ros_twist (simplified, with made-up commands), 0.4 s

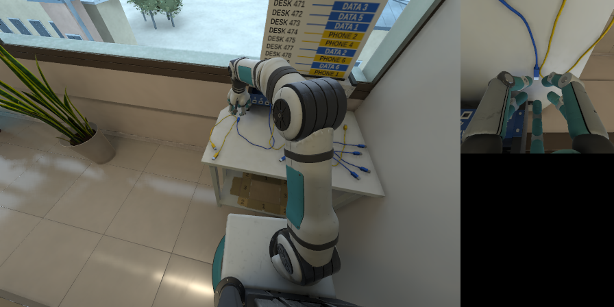R 690 213 83, 26 -2 -97, 83 51 21, 38, tips 0 -27 147, 25 -8 147, 16 22 147, -16 22 147, -25 -8 146. Base. Camera 15 195 616, 58 5 -81, 9 -100 0

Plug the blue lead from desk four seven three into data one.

twist: {linear: {x: 0.000, y: 0.000, z: -0.033}, angular: {x: -0.01, y: 0.07, z: -0.01}}
gripper: {position: 0.038}
thumb: {thumb_x: 0.000, thumb_y: 0.000, thumb_z: 0.000}
index: {index_x: 0.000, index_y: 0.000, index_z: 0.000}
middle: {middle_x: 0.000, middle_y: 0.000, middle_z: 0.000}
ring: {ring_x: 0.000, ring_y: 0.000, ring_z: 0.000}
little: {little_x: 0.000, little_y: 0.000, little_z: 0.000}
cmd_vel: {linear: {x: 0.000, y: 0.000}, angular: {z: 0.000}}
